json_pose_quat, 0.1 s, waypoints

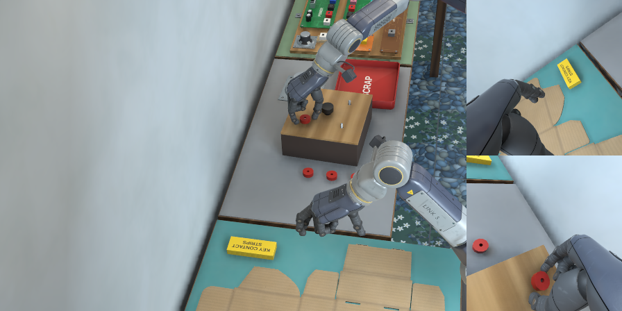R 600 -76 97, 0 -1 -100, 91 42 -1, 20, tips 16 22 124, 15 71 126, 7 43 74, -10 40 66, -21 39 59. L 501 358 163, 0 0 -100, -100 0 0, 96, tips 15 12 123, 23 -106 124, 6 -106 125, -10 -40 66, -21 -39 60. Base. Camera 424 1342 1288, 19 -71 -67, -98 -17 -10
{"right": {"position": [0.600, -0.076, 0.097], "rotation": [0.001, 0.538, 0.843, -0.004], "gripper": 0.020, "thumb": [0.016, 0.022, 0.124], "index": [0.015, 0.071, 0.126], "middle": [0.007, 0.043, 0.074], "ring": [-0.010, 0.040, 0.066], "little": [-0.021, 0.039, 0.059]}, "left": {"position": [0.501, 0.358, 0.163], "rotation": [0.001, 0.707, -0.707, 0.000], "gripper": 0.096, "thumb": [0.015, 0.012, 0.123], "index": [0.023, -0.106, 0.124], "middle": [0.006, -0.106, 0.125], "ring": [-0.010, -0.040, 0.066], "little": [-0.021, -0.039, 0.060]}, "base": [0.000, 0.000, 0.000]}

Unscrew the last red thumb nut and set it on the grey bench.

{"right": {"position": [0.600, -0.075, 0.097], "rotation": [-0.001, 0.684, 0.730, -0.003], "gripper": 0.019, "thumb": [0.015, 0.022, 0.124], "middle": [0.007, 0.044, 0.074]}, "left": {"ring": [-0.010, -0.040, 0.067], "little": [-0.022, -0.039, 0.060]}}
